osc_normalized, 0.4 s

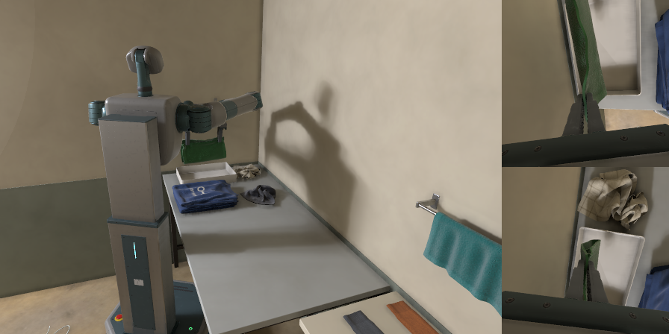R 771 -146 268, 27 16 -95, -82 -48 -31, 7. L 662 41 267, 27 16 -95, -82 -48 -31, 7. Base. Camera -1320 -699 900, 92 15 -36, 16 -99 2

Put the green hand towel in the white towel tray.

[0.143, 0.067, -0.158, 0.014, -0.015, -0.002, 0.91, 0.135, 0.071, -0.156, 0.010, -0.004, 0.000, 0.88, 0.000, 0.000, 0.000]
